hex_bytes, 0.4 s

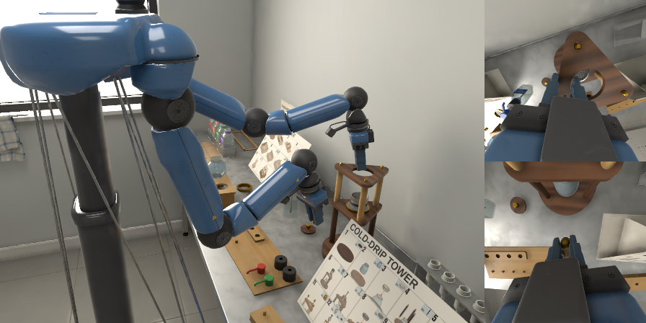R 241 631 1009, 27 95 16, 52 0 -86, 19. L 397 489 1117, 20 98 -3, -16 1 -99, 27. Base. Camera 824, 0 40 92, 100 -1 0

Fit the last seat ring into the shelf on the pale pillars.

800800800800800800FE87F97FF8098008008008D3800800800
